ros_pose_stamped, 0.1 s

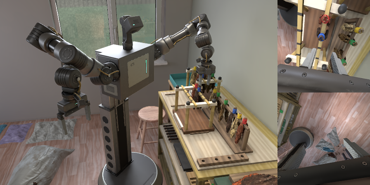R 269 -599 404, 0 0 -100, 0 -100 0, 110. L 465 263 307, 2 -3 -100, 71 70 -1, 44. Camera 940 -1033 931, -55 70 -46, 79 61 -3
right_pose: {position: {x: 0.2686, y: -0.5989, z: 0.4045}, orientation: {x: 1.000, y: 0.000, z: 0.001, w: 0.000}}
right_gripper: {position: 0.1100}
left_pose: {position: {x: 0.4652, y: 0.2631, z: 0.3074}, orientation: {x: 0.385, y: 0.923, z: -0.009, w: 0.013}}
left_gripper: {position: 0.0437}

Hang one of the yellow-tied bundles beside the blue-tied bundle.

right_pose: {position: {x: 0.2700, y: -0.5993, z: 0.4041}, orientation: {x: 1.000, y: 0.000, z: 0.000, w: 0.000}}
left_pose: {position: {x: 0.5253, y: 0.2420, z: 0.3133}, orientation: {x: 0.385, y: 0.922, z: -0.019, w: 0.038}}
